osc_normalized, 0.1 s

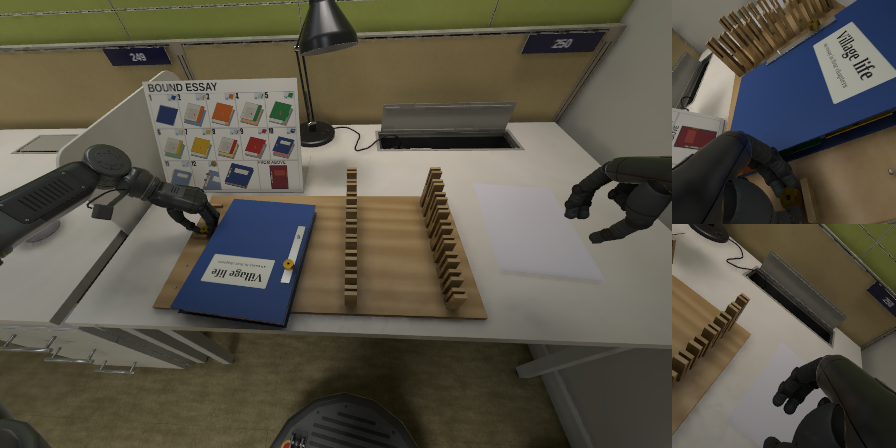R 466 -279 215, 0 0 -100, 99 17 0, 30, tips 15 25 124, 24 69 125, 7 69 126, -10 40 66, -21 39 59. L 471 454 28, 0 0 -100, -37 93 0, 14, tips 15 -32 124, 24 -61 125, 7 -60 125, -10 -40 59, -21 -39 54. Base. Head 13 40. Camera 164 20 498, 62 17 -76, 22 -98 -4

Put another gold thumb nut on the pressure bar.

[0.000, 0.000, 0.000, 0.000, 0.000, 0.000, 0.38, 0.000, 0.000, 0.000, 0.000, 0.000, 0.000, 0.000, 0.000, 0.000, 0.000, 0.000, 0.000, 0.000, 0.000, 0.000, 0.000, -0.002, 0.055, 0.000, 0.000, 0.000, 1.00, 0.000, 0.000, 0.000, 0.000, 0.000, 0.000, 0.000, 0.000, 0.000, 0.001, -0.002, -0.007, 0.000, 0.000, 0.000, 0.000, 0.000, 0.000, 0.000, 0.000]
